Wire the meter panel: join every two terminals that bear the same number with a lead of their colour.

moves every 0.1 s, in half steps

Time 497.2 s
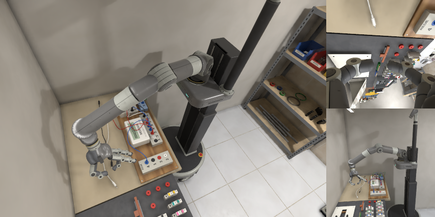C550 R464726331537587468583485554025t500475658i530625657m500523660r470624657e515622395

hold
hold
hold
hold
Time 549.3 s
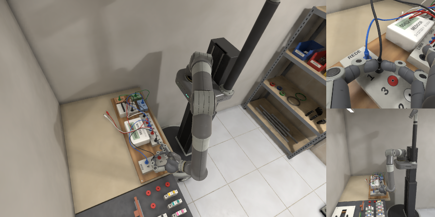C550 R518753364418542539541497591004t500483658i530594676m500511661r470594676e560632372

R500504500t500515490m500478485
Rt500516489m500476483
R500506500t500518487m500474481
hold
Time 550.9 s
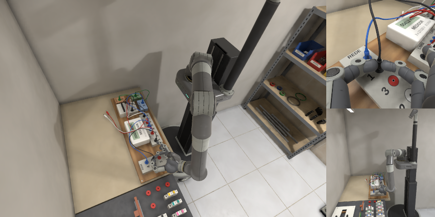C550 R518753364418542538541498591006t500482658i530594676m500511661r470594676e560633372

R491484507t500494500i500509496m500509500r500509496
R493488505498502502500t500496500i500516491m500507500r500519490
Rt500499499i500517490m500504499r500522486
Ri500516490r500518487
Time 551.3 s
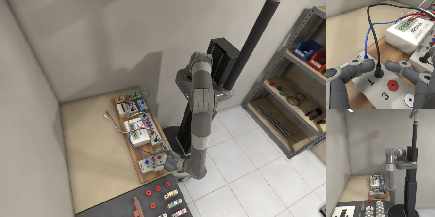C550 R516751365418542539543500590018t500477658i530608669m500519661r470611668e559630373

Rt500501500i500512492r500512491
Ri500510493r500507494
Rt500505500i500508494m500495500r500504496
Rt500505500
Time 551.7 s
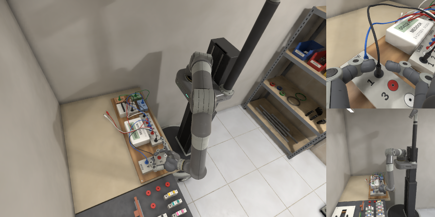C550 R516751365418542539543500590016t500479658i530623658m500518660r470621660e559630373

Rt500505500m500495500
Rt500504500m500495500
Rt500503500m500495500
Rt500504500m500495500
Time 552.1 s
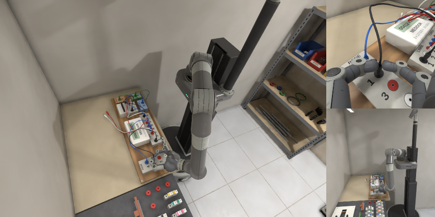C550 R516751365418542539543500590005t500484658i530623659m500512660r470619662e559630373

Rt500504500m500495500
Rt500501498i500501499m500497498r500505496
Rt500504496i500498501m500492494r500502498
Rt500507495i500494505m500488492r500497502
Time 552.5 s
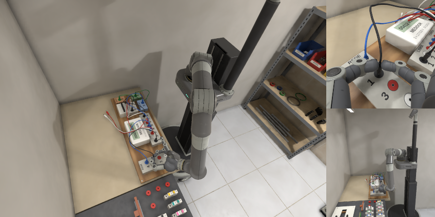C550 R516751365418542539543500590003t500484658i530621660m500511660r470620661e559630373

Ri500492506r500493505
R500500500t500509495i500494505m500487493r500494505
Ri500496503r500497502
Ri500498501r500499501
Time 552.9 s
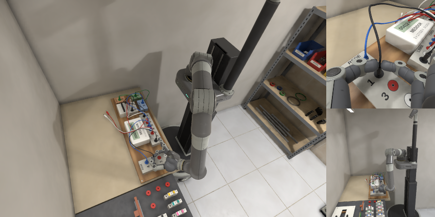C550 R516751365418542539543500590002t500484658i530611669m500510660r470610669e559630373

R500504500
R500510500i500498501r500497502
R500516500i500496503r500498501
R502518500i500495503
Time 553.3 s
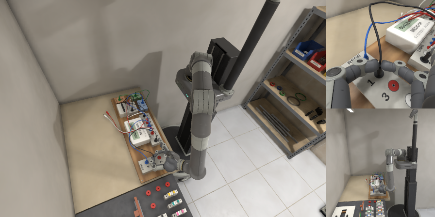C550 R516752365418542539543500590001t500485658i530608670m500510660r470608670e559632373

R502522500i500497502r500498501
R502524500i500500499r500496502
R502522500i500499500r500496502
Ri500498501r500496502
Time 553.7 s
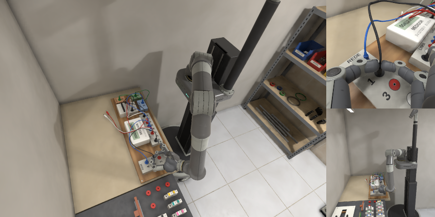C550 R516753365418542539543501590001t500485657i530604672m500510660r470603672e559633372

Ri500495503r500496502
Rr500496502
hold
R502514500t500506497i500502499m500489494r500500499
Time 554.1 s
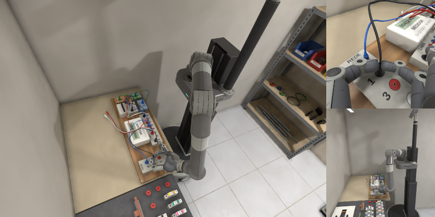C550 R516753365418542539543501590001t500485657i530600675m500510660r470600674e559633372

R502500502t500500499i500512493m500499497r500511493
R500494502t500492500i500519487m500509500r500522485
R500494502t500490501m500513501r500520486
R507490493t500490501i500510492m500512501r500515489
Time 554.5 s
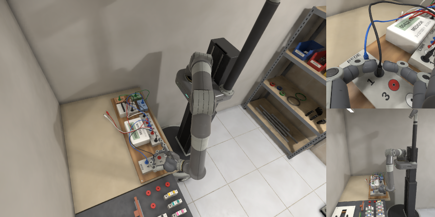C550 R516753365418542539543500590014t500480657i530616664m500517659r470617663e559632373

R520484479t500495501i500509492m500506501r500506495
R532470467t500498500m500502500r500503497
R539450460e522472503
R532426465
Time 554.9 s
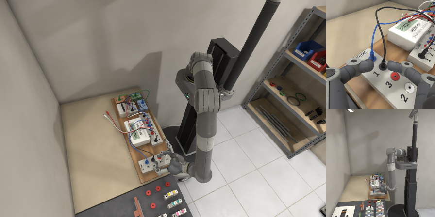C550 R521747360418542539543500590024t500475658i530624657m500523660r470623657e564628373

R520406475r500501500
R503400492497512495500
R484406512492530487500
R466418525487546482500e426424547
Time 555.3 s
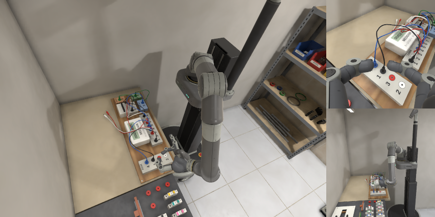C550 R524724357424547545552501586025t500475658i530625656m500523660r470625656e562610379

R454432535482554483500e413434553
R449442542478556484500
R446450548476556486500
R441456553475556490500
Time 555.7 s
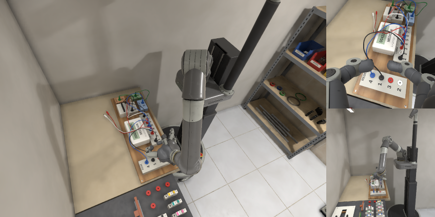C550 R514711366454564561582504557025t500475658i530625656m500523660r470625657e543596392

R439464555477558494500
R438470557476558496500
R440474559474556498500
R440478561475556502500
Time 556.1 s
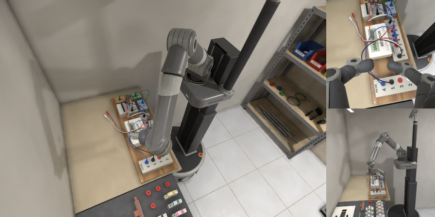C550 R503705377480576562597508521025t500475658i530625656m500523660r470625657e530586409

R438482561477556504500
R438488561477556504500
R440490561479556507500
R439492563480556509500
